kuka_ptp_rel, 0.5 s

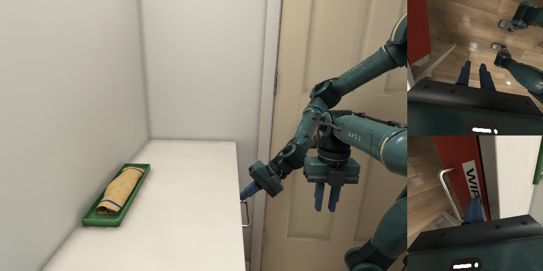R joints 47 27 -93 79 0 -51 2, 542 -129 733, 72 1 -70, 70 2 72, 0. L joints 59 26 -90 107 59 -85 -6, 351 54 829, 0 0 -100, -100 -3 0, 21. Torso joints 447. Base. Camera 578 665 1208, 11 -94 -32, -99 -11 0

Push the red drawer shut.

R: PTP_REL {A1 0.01, A2 -1.02, A3 0.39, A4 -2.43, A5 -0.72, A6 1.40, A7 0.40}
R: GRIP(3.8)
L: PTP_REL {A1 0.00, A2 -0.02, A3 0.03, A4 -0.18, A5 0.09, A6 0.06, A7 -0.16}
